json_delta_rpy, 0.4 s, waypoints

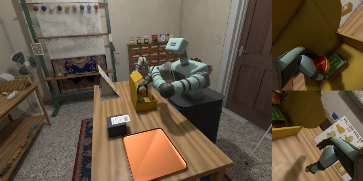R 485 -275 135, 0 1 -100, 98 21 1, 67, tips 12 0 104, 18 79 105, 4 80 105. L 494 1 111, 2 1 -100, -100 5 -2, 51, tips 13 -5 104, 18 -70 105, 3 -69 105. Base. Camera 788 999 576, -22 -90 -39, -96 26 -6

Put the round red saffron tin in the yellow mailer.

{"right": {"position": {"x": -0.1, "y": 0.3, "z": 0.3}, "grip": 0.84, "thumb": {"thumb_x": 0.0, "thumb_y": -0.1, "thumb_z": 0.0}, "index": {"index_x": 0.0, "index_y": 0.2, "index_z": 0.0}, "middle": {"middle_x": 0.0, "middle_y": 0.2, "middle_z": 0.0}}, "left": {"position": {"x": 10.8, "y": -9.6, "z": -43.0}, "rotation": {"roll": -0.6, "pitch": -0.1, "yaw": -0.1}, "grip": 0.45, "thumb": {"thumb_x": 0.4, "thumb_y": -15.9, "thumb_z": -1.2}, "index": {"index_x": -0.5, "index_y": 9.3, "index_z": -1.0}, "middle": {"middle_x": 0.2, "middle_y": 4.8, "middle_z": -0.7}}, "base": {"forward": 0.2, "left": -0.1, "turn_left": 0.0}}
